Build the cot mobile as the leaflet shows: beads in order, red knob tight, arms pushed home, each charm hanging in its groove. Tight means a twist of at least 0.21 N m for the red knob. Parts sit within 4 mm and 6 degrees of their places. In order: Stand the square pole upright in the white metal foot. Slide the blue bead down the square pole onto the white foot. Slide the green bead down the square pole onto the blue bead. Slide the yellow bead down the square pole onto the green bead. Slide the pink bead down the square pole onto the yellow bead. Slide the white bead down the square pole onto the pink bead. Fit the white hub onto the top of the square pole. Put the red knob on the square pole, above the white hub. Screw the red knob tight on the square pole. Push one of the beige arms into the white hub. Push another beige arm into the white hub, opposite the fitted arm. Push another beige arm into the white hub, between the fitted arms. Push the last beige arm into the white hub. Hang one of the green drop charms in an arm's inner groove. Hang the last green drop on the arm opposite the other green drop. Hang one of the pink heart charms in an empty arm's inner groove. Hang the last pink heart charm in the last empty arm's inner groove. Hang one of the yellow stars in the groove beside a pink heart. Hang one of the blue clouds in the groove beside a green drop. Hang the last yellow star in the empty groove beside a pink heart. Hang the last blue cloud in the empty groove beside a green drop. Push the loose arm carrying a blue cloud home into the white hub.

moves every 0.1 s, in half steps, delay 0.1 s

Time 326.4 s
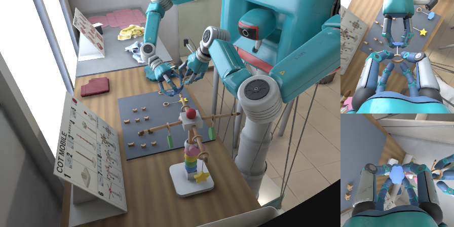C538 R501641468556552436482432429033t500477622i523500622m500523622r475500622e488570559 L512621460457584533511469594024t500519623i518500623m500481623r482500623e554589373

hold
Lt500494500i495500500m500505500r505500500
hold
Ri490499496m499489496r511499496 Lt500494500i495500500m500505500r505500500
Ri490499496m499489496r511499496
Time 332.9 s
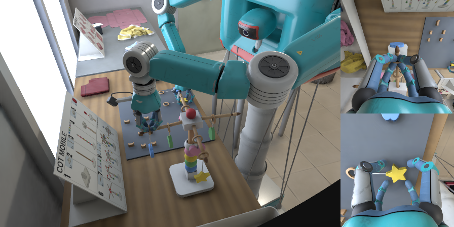C538 R509686513500600499587499451059t500464623i536500623m500536623r464500623e490578558 L480616383497600500414497551006t500509622i509500621m500490622r490500622e551567361

Rm500501501 Li496501498m500504498r505501498
Rt500499500 Lt500497499i496501498r505501498
Li496501498m500503499r504501498
Lt500498499i497501498r504501498
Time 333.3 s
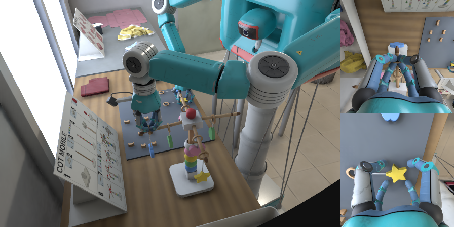C538 R509686514500600499587499451059t500463623i536500623m500536623r464500623e490578559 L480616383497600500414497551006t500509623i509500622m500490622r490500622e551567361

Rm500502500 Li498501499m500502499r503501498
Rt500507500i494500501m500493500r506500501 Lt500499499i499501499m500501499r502501499
Rt500512500i489500501m500488500r511500501 Lt500499500i499500500m500501500r501500500
Rt500512500i489500500r512500500 Lt500501500i501500500m500499500r499500500
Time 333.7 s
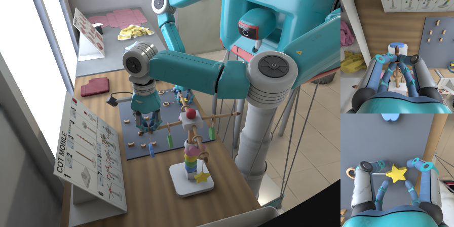C538 R509686514500600499587499451055t500466623i534500623m500535623r466500623e490578559 L480616383497600500414497551007t500510623i510500622m500489622r490500622e551567361

Rt500506500i494500500m500494500r507500500 Lt500502500i502500500m500498500r498500500
Rt500504499i493500498m500494498r507500498 Lt500504500i504500500m500496500r496500500
Rt500508497i488500496m500489496r510500496 Lt500507500i507500500m500493500r493500500
Rt500510496i485500495m500486495r513500495 Lt500507500
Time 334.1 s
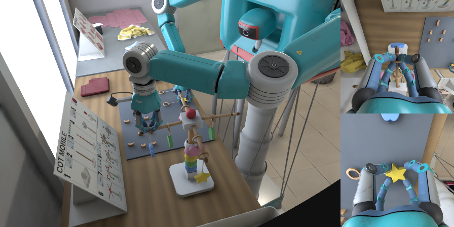C538 R509686514500600499587499451041t500473624i528500623m500528623r473500623e490578559 L480616383497600500414497551013t500513623i513500622m500487623r487500622e551567361

Rt500509496i486500495m500486495r512500495 Li504500501
Rt500507497i488500496m500488496r509500497 Lt500502500i502500501
Rt500505498i490500497m500491497r506500498 Li501500501
Rm500490497r507500498
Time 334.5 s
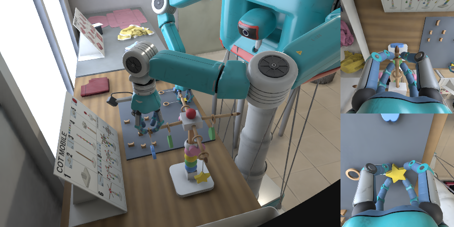C538 R509686514500600499587499451039t500474623i527500623m500527623r475500623e490578559 L480616383497600500414497551024t500519623i518500623m500482623r482500623e551567361

Rt500507498i488500496m500489496r508500497 Li501500500
Rt500508497i487500495m500487495r510500496
Ri486500495r511500496
hold
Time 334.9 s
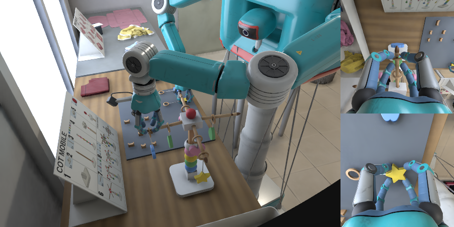C538 R509686514500600499587499451039t500474623i527500623m500527623r474500622e490578559 L480616383497600500414497551024t500519623i519500623m500481623r482500623e551567361

Rt500508497m501487495
hold
hold
hold
R502480499 L503480501
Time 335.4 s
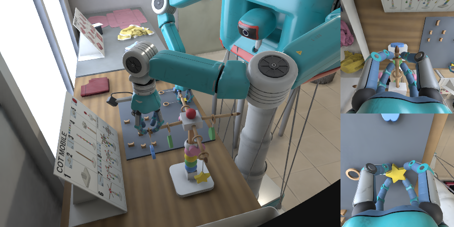C538 R509686514500600499587499451039t500474623i527500623m500527623r474500622e490578559 L480616383497600500414497551024t500519623i519500623m500481623r482500623e551567361

R501460497500498500500 L503462503500502500500
R496438489497492497500 L510450518501508504500
R492426475492482494500e482440502 L519452536504516507500
R488434458485466493500e476438485 L530472557508526510500
